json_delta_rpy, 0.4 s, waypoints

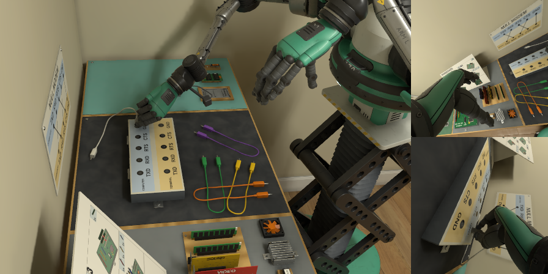R 607 -249 877, 64 -40 -66, 53 85 0, 0, tips 14 40 123, 16 60 125, 7 45 62, -10 43 56, -22 41 51. L 427 171 1216, 0 0 -100, -100 0 0, 96, tips 15 12 123, 21 -106 124, 4 -106 125, -13 -107 122, -28 -104 102. Base. Camera 843 733 1629, -33 -71 -63, -93 37 7

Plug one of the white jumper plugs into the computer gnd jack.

{"right": {"position": {"x": -2.5, "y": -6.5, "z": -12.5}, "rotation": {"roll": -0.2, "pitch": 0.9, "yaw": -0.3}, "thumb": {"thumb_x": 6.0, "thumb_y": 35.8, "thumb_z": -20.3}, "index": {"index_x": 8.9, "index_y": -41.3, "index_z": -24.9}, "middle": {"middle_x": -0.1, "middle_y": -0.2, "middle_z": 0.7}, "ring": {"ring_x": 0.2, "ring_y": -0.3, "ring_z": 0.0}, "little": {"little_x": 0.7, "little_y": -0.8, "little_z": 0.6}}, "left": {"position": {"x": 2.0, "y": -1.6, "z": -0.2}, "rotation": {"roll": 0.1, "pitch": 0.1, "yaw": 0.0}}, "base": {"forward": 0.0, "left": -0.1, "turn_left": 0.0}}
